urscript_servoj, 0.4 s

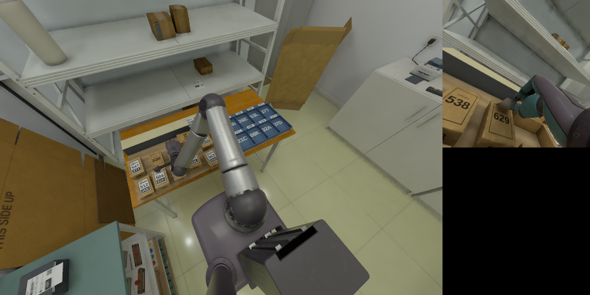R joints 9 75 37 110 13 -82 -32, 593 153 866, 60 1 -80, 80 -10 59, 0, tips 15 41 124, 16 53 126, 6 44 68, -10 41 61, -21 40 55. Torso joints 745. Base. Camera 6 120 1618, 49 -27 -83, -47 -88 0
servoj([0.1639, 1.3130, 0.6452, 1.9260, 0.2327, -1.4230, -0.5539])
rq_move(255)
set_thumb([0.015, 0.041, 0.124])
set_index([0.016, 0.053, 0.126])
set_middle([0.006, 0.044, 0.068])
set_ring([-0.010, 0.041, 0.061])
set_little([-0.021, 0.040, 0.055])
set_torso([0.745])
set_base([0.000, 0.000, 0.0000])

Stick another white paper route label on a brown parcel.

servoj([0.1639, 1.3669, 0.6373, 1.9203, 0.2417, -1.4034, -0.5625])
rq_move(254)
set_thumb([0.015, 0.046, 0.123])
set_index([0.017, 0.048, 0.124])
set_middle([0.006, 0.044, 0.069])
set_little([-0.021, 0.040, 0.056])
